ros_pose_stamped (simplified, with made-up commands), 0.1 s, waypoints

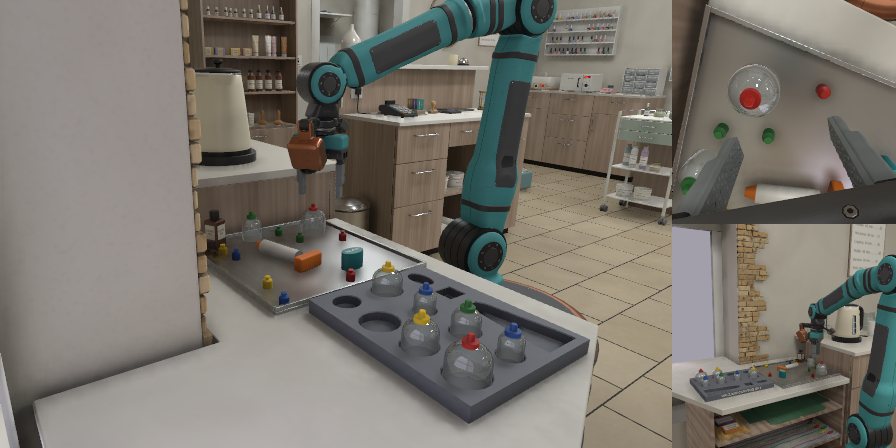R 503 17 835, 0 1 -100, -74 67 1, 73. Camera 903 1016 1096, -38 -87 -30, -92 40 2
pose: {position: {x: 0.5030, y: 0.0172, z: 0.8347}, orientation: {x: -0.407, y: 0.913, z: 0.005, w: 0.002}}
gripper: {position: 0.0734}

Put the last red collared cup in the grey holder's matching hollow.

pose: {position: {x: 0.5038, y: -0.0217, z: 0.8177}, orientation: {x: -0.402, y: 0.916, z: -0.002, w: 0.001}}
